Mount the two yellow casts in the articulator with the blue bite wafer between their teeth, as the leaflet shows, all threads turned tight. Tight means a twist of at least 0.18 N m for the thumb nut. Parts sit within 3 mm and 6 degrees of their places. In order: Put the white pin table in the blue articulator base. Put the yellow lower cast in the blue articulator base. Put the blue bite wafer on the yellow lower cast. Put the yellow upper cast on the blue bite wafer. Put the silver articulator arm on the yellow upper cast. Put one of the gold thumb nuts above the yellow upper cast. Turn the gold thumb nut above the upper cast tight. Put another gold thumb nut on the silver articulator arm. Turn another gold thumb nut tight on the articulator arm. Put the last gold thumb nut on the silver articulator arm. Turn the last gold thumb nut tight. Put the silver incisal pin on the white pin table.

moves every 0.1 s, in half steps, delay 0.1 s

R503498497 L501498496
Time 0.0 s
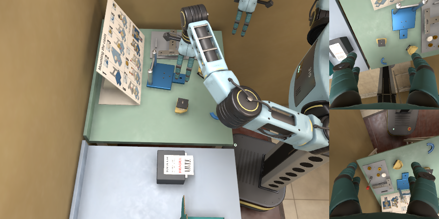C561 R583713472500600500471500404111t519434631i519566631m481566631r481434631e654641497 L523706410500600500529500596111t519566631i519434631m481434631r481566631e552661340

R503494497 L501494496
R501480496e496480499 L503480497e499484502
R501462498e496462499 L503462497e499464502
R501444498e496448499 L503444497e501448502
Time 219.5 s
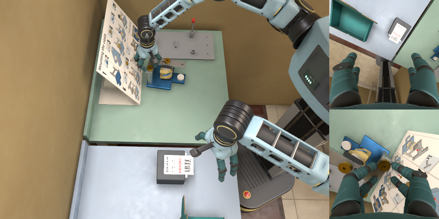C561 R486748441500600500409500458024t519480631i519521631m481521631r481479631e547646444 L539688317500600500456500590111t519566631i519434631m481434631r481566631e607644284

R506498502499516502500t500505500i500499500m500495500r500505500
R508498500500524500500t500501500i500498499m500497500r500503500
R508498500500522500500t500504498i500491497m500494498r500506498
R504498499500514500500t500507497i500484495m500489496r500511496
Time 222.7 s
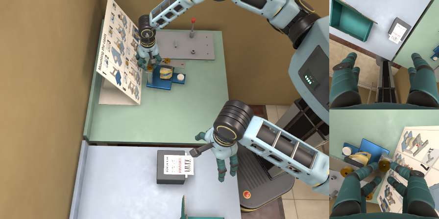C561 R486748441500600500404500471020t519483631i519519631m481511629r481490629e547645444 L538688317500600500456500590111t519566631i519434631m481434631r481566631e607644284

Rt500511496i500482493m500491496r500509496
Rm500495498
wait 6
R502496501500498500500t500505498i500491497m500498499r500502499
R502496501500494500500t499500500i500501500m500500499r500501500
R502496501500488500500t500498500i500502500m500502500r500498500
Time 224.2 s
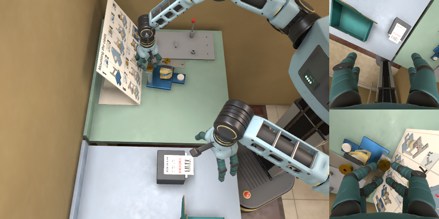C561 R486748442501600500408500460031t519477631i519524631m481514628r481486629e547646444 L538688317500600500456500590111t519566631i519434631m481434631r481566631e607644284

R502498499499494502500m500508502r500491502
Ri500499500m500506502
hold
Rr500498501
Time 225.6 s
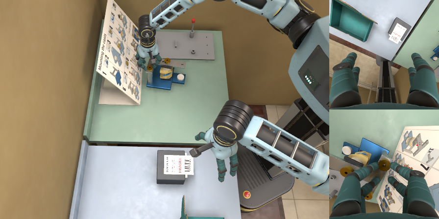C561 R486748442500600500404500470021t519482631i519520631m481515630r481485630e547645444 L538688317500600500456500590111t519566631i519434631m481434631r481566631e607644284

hold
Ri500483494r500506498
Rm500496499
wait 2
Rt500506498i500491497m500498499r500502499
R502496499500496500500t500501500i500500499m500500499r500500499
R502496499500490500500t500498500i500502500m500502500r500498500
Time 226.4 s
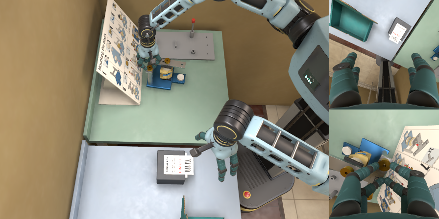C561 R486748442500600500404500471020t519483631i519519631m481507627r481493627e547645444 L539688317500600500456500590111t519566631i519434631m481434631r481566631e607644284

R501496498500482500500t500496500i500504500m500504500r500496500
R501498498500480500500t500494500i500505500m500510502r500490502
R501498498500480500500t500494500m500512503r500488503e498512508
Rt500497500i500501500m500511503r500488503
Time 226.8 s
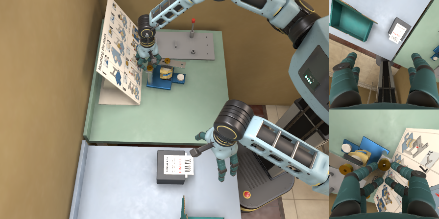C561 R486748442500600500407500463027t519479631i519523631m481510628r481490627e547645444 L539688317500600500456500590111t519566631i519434631m481434631r481566631e607644284

Rm500508502
Rm500506501r500495501
Rr500497501
hold
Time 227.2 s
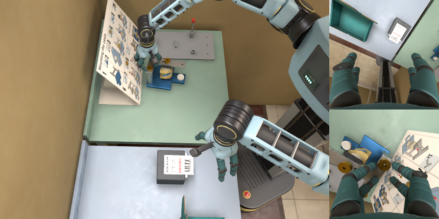C561 R486748442500600500409500458032t519476631i519524631m481522630r481478630e547646445 L539688317500600500456500590111t519566631i519434631m481434631r481566631e607643284

hold
R504498499500502500500t500510500i500495500m500496500r500504500
R504498499500506500500m500493500
R506498500502516501500t500505500m500496500
R506496500501524502500t500499500i500501500m500496501r500504500
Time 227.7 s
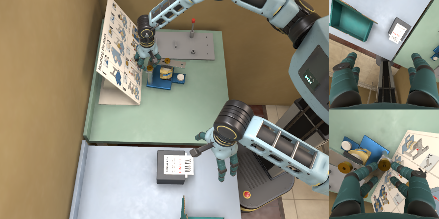C561 R486748442500600500409500459023t519482631i519521631m481521630r481479631e547646445 L539688317500600500456500590111t519566631i519434631m481434631r481566631e607643284

R507496498499520502500m500496501r500504501
R504498499500512500500
Rt500504499i500494499m500497499r500503499
Rt500509497i500487496m500492496r500509496
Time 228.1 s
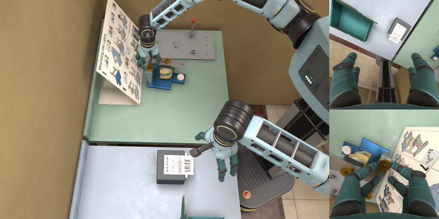C561 R486748442500600500405500470025t519481631i519522631m481515631r481484631e547645444 L539688317500600500456500590111t519566631i519434631m481434631r481566631e607643284

Rt500513496i500482494m500486494r500514494
Rt500512496m500488494
Rt500512496i500483494
Rt500509497i500487496m500497498r500503498
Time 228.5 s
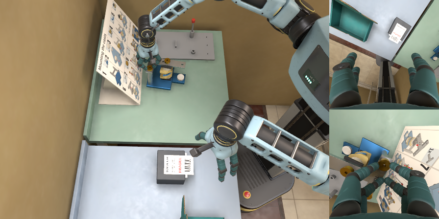C561 R486748442500600500405500470019t519483631i519519631m481506627r481494627e547645444 L539688317500600500456500590111t519566631i519434631m481434631r481566631e607643284

R502496499500498500500t500503499i500496499m500499500r500501500
R502496499500494500500t500499500i500501500m500502501r500498500
R502496499500488500500t500497500i500503500m500504501r500496501
R501498498500484500500t500495500i500505500m500506501r500494501
R501498498500482500500t500494500i500507500m500512502r500488502
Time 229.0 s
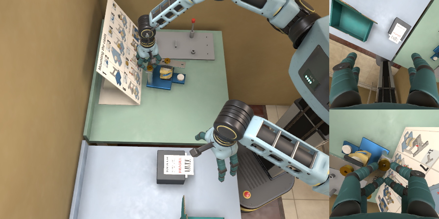C561 R486748442500600500406500466024t519480631i519521631m481509628r481491628e547645444 L538688317500600500456500590111t519566631i519434631m481434631r481566631e607643284

R502498499500482500500t500496500i500504500m500512502r500488502
Ri500501500m500510502r500490502
Ri500498500m500507502r500493502
Ri500498500
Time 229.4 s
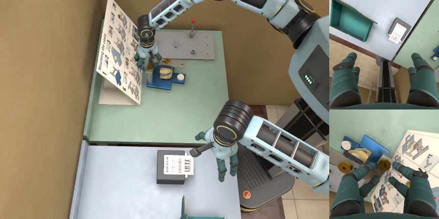C561 R486748442500600500410500457033t519476631i519525631m481520630r481480630e547646445 L539688317500600500456500590111t519566631i519434631m481434631r481566631e607643284

R502498499i500499500
hold
Rm500501500
hold
Rt500506500i500495500m500495500r500505500
R504498499499502502500t500510500m500495500
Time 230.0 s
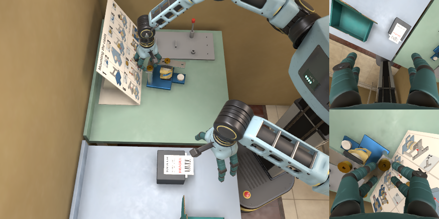C561 R486748441500600500410500457030t519477631i519523631m481523631r481477631e547646445 L539688317500600500456500590111t519566631i519434631m481434631r481566631e607643284

R504498499499506502500t500505500r500505500
R506498500500516500500t500502500i500495500m500495500r500505500
R506498500500524500500i500499500m500498500r500502500
R506498500500522500500t500506498i500493498m500494498r500506498
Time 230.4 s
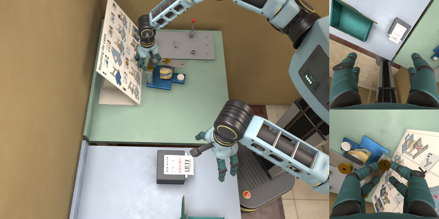C561 R486748442500600500407500464022t519481631i519520631m481517631r481483631e547645444 L539688317500600500456500590111t519566631i519434631m481434631r481566631e607643284

R506498500500514500500t500510497i500488496m500489496r500511496
Rt500513496i500484494m500486494r500514494
Rt500511496i500484494
Rt500512496i500482494m500493497r500507497
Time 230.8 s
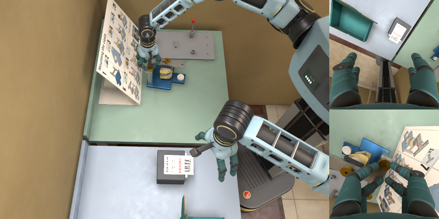C561 R486748442500600500405500470019t518483631i519519631m481507627r481494627e547645444 L539688317500600500456500590111t519566631i519434631m481434631r481566631e607643284

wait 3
R502496499500498500500t500509497i500487495m500497499r500503499
R502496499500496500500t500503499i500496499m500499500r500501500
R501496498500490500500t500499500i500501500m500501500r500499500
R501498498500484500500t500497500i500503500m500503500r500497500
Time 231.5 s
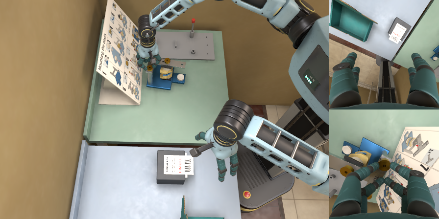C561 R486748442500600500405500467021t518482631i519520631m481507627r481493627e547645444 L539688317500600500456500590111t519566631i519434631m481434631r481566631e607643284

R501498498500480500500t500495500i500505500m500505500r500495500
R501498498500480500500t500494500i500506500m500511502r500489502
Rt500496500i500503500m500512503r500488503
Rm500511503r500489503
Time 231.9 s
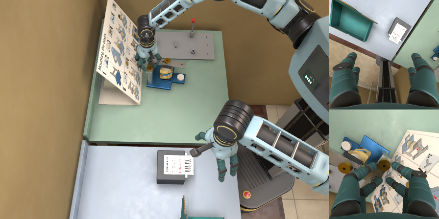C561 R486748441500600500409500458031t518477631i519524631m481514628r481487628e547646445 L539688317500600500456500590111t519566631i519434631m481434631r481566631e607643284

Ri500499500r500492502
Rm500505502
Rm500503501
hold
hold
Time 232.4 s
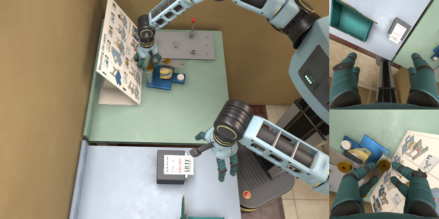C561 R486748441500600500410500457032t518476631i519524631m481523631r481477631e547646445 L539688317500600500456500590111t519566631i519434631m481434631r481566631e607643284

R504498499499502502500t500505500i500494500m500495500r500504501
R506498500501506502500
R506498500502516501500t500505500i500494500m500495500r500504500
R509496498500524500500t500505500i500494500m500495500r500506500
R508498500500522500500t500501499i500498499m500499499r500502499
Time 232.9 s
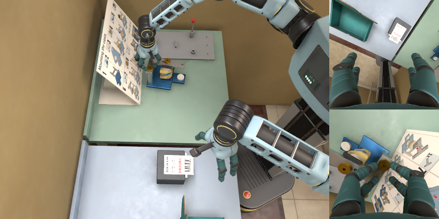C561 R486748441500600500407500464022t518481631i519519632m481518631r481481631e547645444 L539688317500600500456500590111t519566631i519434631m481434631r481566631e607643284

R506498500500514500500t500505498i500492497m500494498r500507498
Rt500508496i500485494m500489495r500512495
Rt500510496i500481492m500485494r500515494
Ri500482493r500511495
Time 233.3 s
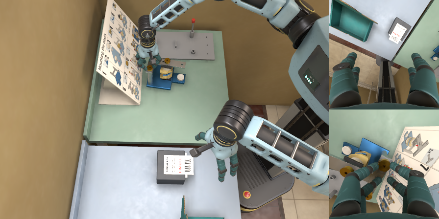C561 R486748441500600500405500470020t518482630i519519631m481511628r481489629e547645444 L538688317500600500456500590111t519566631i519434631m481434631r481566631e607643284

R504496499t500510497
Rm500496499
Rr500504499
hold
Rt500507498i500487496m500497499r500503499
Rt500502499i500495498m500499499r500501499
R502496499500496500500t500499500i500501500m500501500r500499500
R502496499500490500500t500497500i500503500m500503500r500497500
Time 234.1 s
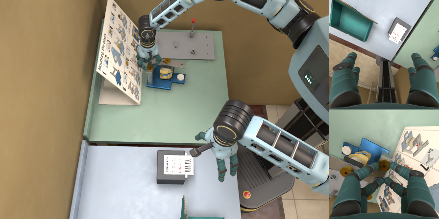C561 R486748441500600500405500469021t518482630i519519631m481507627r481493627e547645444 L538688317500600500456500590111t519566631i519434631m481434631r481566631e608643284

R501496498500482500500t500495500i500505500m500505500r500495500
R501498498500480500500
R501498498500480500500t500498500i500502500m500508501r500492501
Rm500509503r500491503
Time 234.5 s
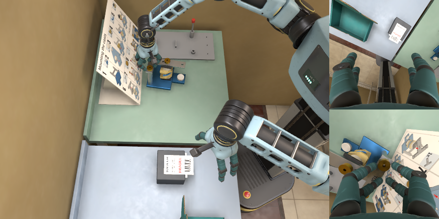C561 R486748441500600500408500461030t518477630i519524631m481511627r481489627e547645444 L539688317500600500456500590111t519566631i519434631m481434631r481566631e607643284

Rt500500501m500510503r500490503
Rt500499501m500508503r500492503
hold
Rm500503501r500497501
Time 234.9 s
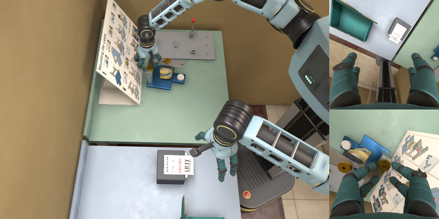C561 R486748441500600500410500457031t518476631i519524631m481522631r481478631e547646444 L539688317500600500456500590111t519566631i519434631m481434631r481566631e607643284

hold
Rr500498500
Rt500506500i500495500m500495500r500505500
R504498499500502500500r500505500
R504498499500506500500t500506500i500495500
R506498500500516500500i500495500m500495500r500505500
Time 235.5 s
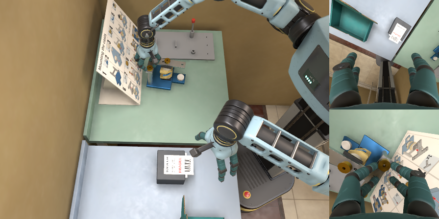C561 R486748441500600500409500458023t518481632i519520631m481519631r481481631e547646444 L539688317500600500456500590111t519566631i519434631m481434631r481566631e607643284

R508498500499524502500t500503499i500496499m500497499r500503499
R508498500499522502500t500507497i500490496m500492497r500508497
R506498500500514500500t500511496i500484494m500487495r500513495
Rt500511496i500482493m500487495r500513495
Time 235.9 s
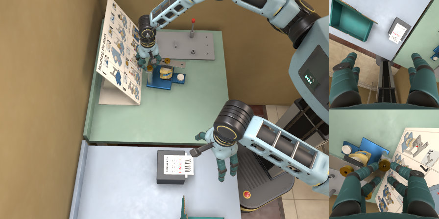C561 R486748441500600500405500469020t518483631i519519631m481512629r481488629e547645444 L538688317500600500456500590111t519566631i519434631m481434631r481566631e607643284

R502496499500504500500t500511496i500482493m500490496r500510496
hold
hold
hold
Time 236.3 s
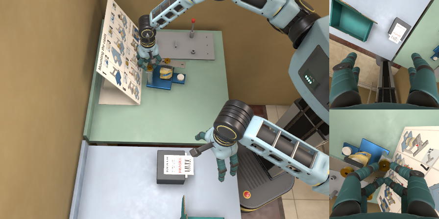C561 R486748441500600500404500471019t518483631i519519631m481506627r481494627e547645444 L539688317500600500456500590111t519566631i519434631m481434631r481566631e607643284

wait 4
R502496499500498500500t500506498i500491497m500498499r500502499
R502496499500494500500t500501500i500501500m500501500r500501500
R501496498500488500500t500498500i500502500m500502500r500498500
R501496498500484500500t500496500i500504500m500504500r500496500
R501498498500482500500t500494500i500506500m500510502r500489502
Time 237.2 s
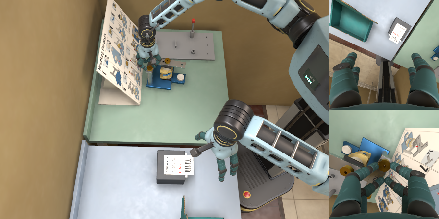C561 R486748441500600500406500465024t518480631i519521631m481508627r481492627e547645444 L539688317500600500456500590111t519566631i519434631m481434631r481566631e607643284

R501498498500482500500t500494500i500504500m500512503r500488503
Rt501497500i500501500m500512503r500488503
Rt501500500r500492502
Ri500499500m500505501r500495501
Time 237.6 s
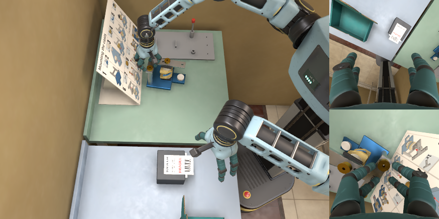C561 R486748441500600500409500458032t519475631i519524631m481520630r481480630e547646444 L538688317500600500456500590111t519566631i519434631m481434631r481566631e607643284

R504498499t500501500m500503501r500497501
hold
hold
Rm500501500r500499500
hold
R504498499
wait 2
R504498499500502500500t500505500i500495500m500495500r500505500
R506498500500506500500
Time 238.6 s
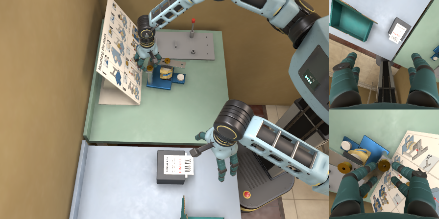C561 R486748441500600500409500458031t519476631i519524631m481524631r481476631e547646444 L539688317500600500456500590111t519566631i519434631m481434631r481566631e607643284

R506498500502516501500t500505500i500495500
R508498500502524501500t500505500i500495500m500495500r500505500
R508498500500522500500t500501500i500500499m500495500r500505500
R506498500499514502500t500501499i500498499m500499500r500501500
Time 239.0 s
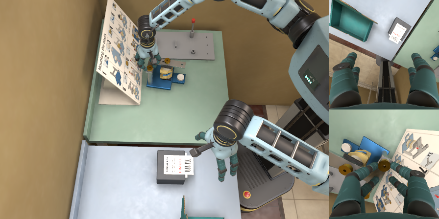C561 R486748441500600500406500467022t519482631i519520632m481518631r481482631e547645444 L539688317500600500456500590111t519566631i519434631m481434631r481566631e607643284

Rt500505498i500491497m500495498r500506498
Rt500509497i500484495m500490496r500511496
R502498499500500500500t500511496i500482493m500486494r500514494
hold
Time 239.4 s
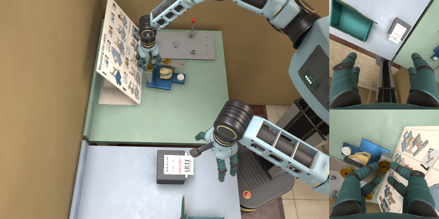C561 R486748441499600500404499471020t519483631i519519631m481511629r481490629e547645444 L539688317500600500456500590111t519566631i519434631m481434631r481566631e607643284

Rt500511496i500482494m500493497
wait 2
R504496499500498500500t500506498i500491497m500498499r500502499
R502496501500496500500t500499500i500500499m500501500r500501500
R502496499500488500500t500498500i500502500m500502500r500498500
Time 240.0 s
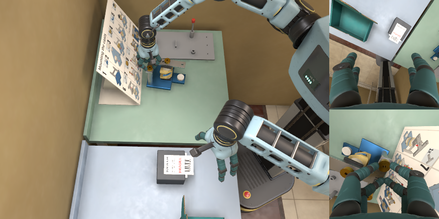C561 R486748441500600500405500470020t519483631i519519631m481507627r481494627e547645444 L539688317500600500456500590111t519566631i519434631m481434631r481566631e607643284

R501498498500484500500t500496500i500504499m500504500r500496500
R501498498500480500500t500494500i500505500m500509502r500489502
R501498498500482500500i500505500m500512503r500487503
R502498499500488500500t500498500i500501500m500511503r500488503
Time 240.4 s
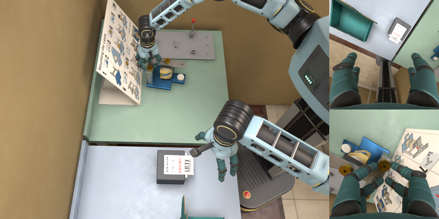C561 R486748441500600500407500463027t519479631i519522631m481511627r481490627e547645444 L539688317500600500456500590111t519566631i519434631m481434631r481566631e607643284

Rm500508502r500492502
Ri500499500m500505501r500495501
Rm500504501r500497501
Rr500498501
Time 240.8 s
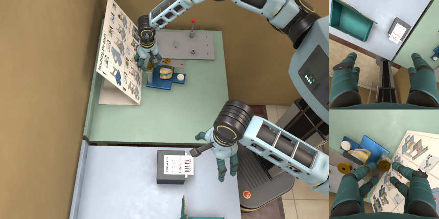C561 R486748441500600500409500458031t519476631i519524631m481523631r481477631e547646444 L539688317500600500456500590111t519566631i519434631m481434631r481566631e607643284

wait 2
R504496499500502500500t500504500i500496500m500496500r500505500
R504496499502506501500
R506496500502516501500t500504500i500496500m500495500r500505500
R506496500500524500500t500504500i500496500m500496500r500505500
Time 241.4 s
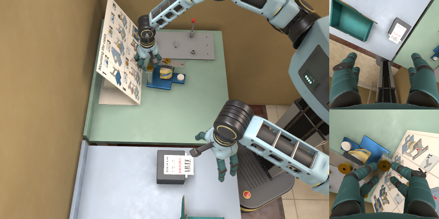C561 R486748441500600500408500461024t519480631i519521631m481520631r481481631e547645444 L539688317500600500456500590111t519566631i519434631m481434631r481566631e607643284

R506496500500522500500t500504500i500501500m500496500r500505500
R504496499499514502500t500502500i500501500m500496500e499504504
R504498499t500503499i500494498m500495498r500505498
Rt500507497i500487496m500490496r500510496
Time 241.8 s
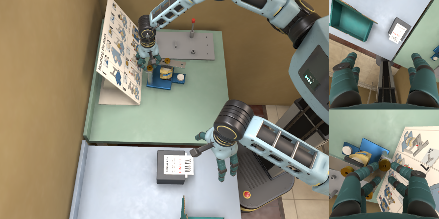C561 R486748442500600500404500470023t519482631i519521631m481516631r481485631e547645444 L539688317500600500456500590111t519566631i519434631m481434631r481566631e607643284

Rt500510496i500482494m500487494r500514494
Ri500484495r500511495
Rt500511496i500483494m500492497r500508496
hold
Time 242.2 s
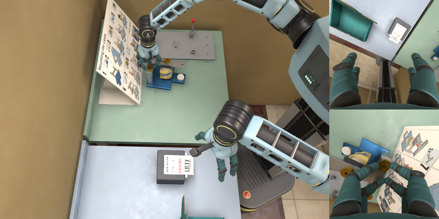C561 R486748442499600500404499471019t519483630i519519631m481507627r481494627e547645444 L539688317500600500456500590111t519566631i519434631m481434631r481566631e607643284

Rr500505498
Rt500508497i500488496m500496498r500504498
R502496499500498500500t500503499i500496499m500499499r500501499
R502496499500496500500t500499500i500501500m500501500r500499500
R502496499500490500500t500497500i500503500m500503500r500497500
R501498498500484500500t500495500i500505500m500505500r500495500
R501498498500480500500t500494500i500506500m500511502r500488502
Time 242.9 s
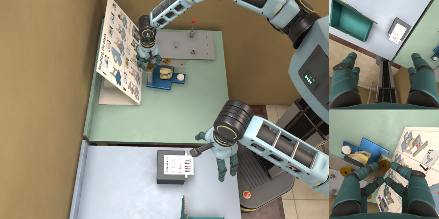C561 R486748441500600500406500466025t519480631i519522631m481509627r481492627e547645445 L539688317500600500456500590111t519566631i519434631m481434631r481566631e607643284

R501498498500480500500t500497500i500503500m500512503r500487503
Ri500501500m500510503r500488503
Ri500499500m500507502
Rr500495501
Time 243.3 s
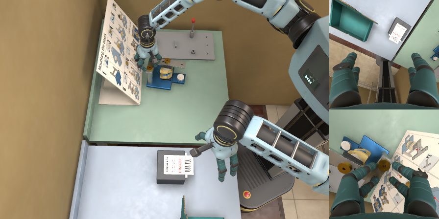C561 R486748441500600500409500458032t519476631i519525631m481520630r481480630e547645445 L539688317500600500456500590111t519566631i519434631m481434631r481566631e607643284

Rm500503501
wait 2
R504498499500502500500t500509500i500495500m500496500r500504500
R504498499500506500500
R506498500500516500500t500504500m500495500
